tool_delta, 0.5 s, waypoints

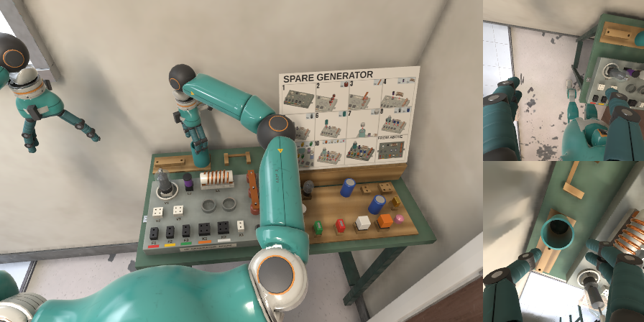R -161 670 677, 0 100 -1, 55 -1 -83, 68, tips 0 -43 145, 12 42 147, -12 42 147. L -451 511 521, 0 100 0, 98 0 18, 126, tips 0 75 145, 12 -74 147, -12 -74 147. Base. Camera 1621, -1 75 66, 100 1 0

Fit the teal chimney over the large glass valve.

R521489517500500496500t500500500i500500500m500500500 L500500500
